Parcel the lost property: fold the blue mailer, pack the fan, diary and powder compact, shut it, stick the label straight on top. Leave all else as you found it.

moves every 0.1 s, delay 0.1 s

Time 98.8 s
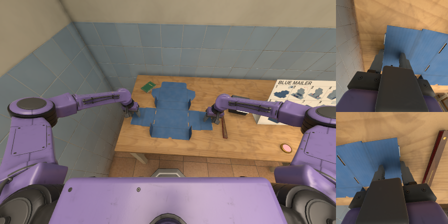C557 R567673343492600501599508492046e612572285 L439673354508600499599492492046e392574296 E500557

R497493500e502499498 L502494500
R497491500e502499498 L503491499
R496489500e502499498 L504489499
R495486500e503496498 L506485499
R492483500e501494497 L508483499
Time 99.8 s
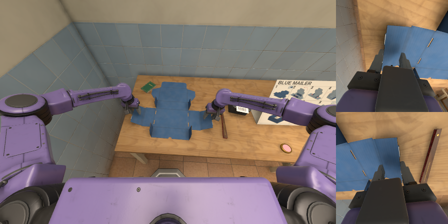C557 R564663343493600501599507492047e614569284 L442662354508600499599492492046e391570296 E500557

R507506499 L493506500
R519519498500500504500 L482519501499500496500
R521524499501500507500 L478524502499500494500
R514524499501500508500 L485524501499500492500
R505520500501500507500 L495520500500500493500
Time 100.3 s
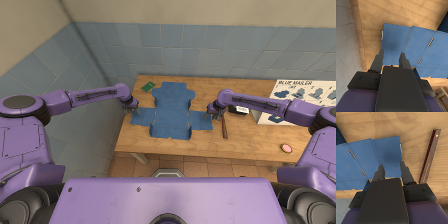C558 R567665343489599501599511492045e615570282 L440665354511599499599489492045e390571294 E500557

R495512500 L505512499
R490504500 L510504499
R488493501500500499500 L512494499500500501500e503497502
R486485501500500497500e497494506 L514486499500500503500e504492503
R482481501500500496500 L518482498500500504500e506490505
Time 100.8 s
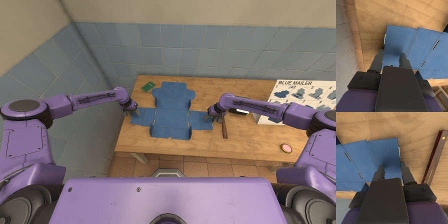C558 R567670343485599501598515492047e615572282 L439670354516599499598484492047e389574294 E500557

R479482501500500496500 L521482498500500504500
R476485502500500496500 L524485498501500504500
R475489502499500495500 L525489498501500505500
R473494502499500495500 L527494498500501505500
R477496502499499495500 L525497498500501505500
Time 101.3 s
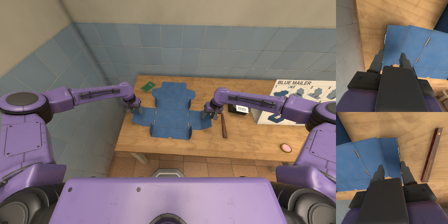C557 R561661344495600501599505491046e611567288 L445661354505600500600495492047e393568298 E500557

R486497502500500496500 L517497499
R494497500 L509497499
hold
hold
L499500500
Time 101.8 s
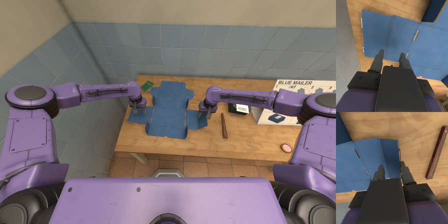C557 R555660344501600500600499491045e606565291 L451660353500600500600500491045e398566301 E500557

R500500501
hold
hold
R501498498499502497540 L490502503500500498500
R502500497499504494540 L480504506499501497500e487507492
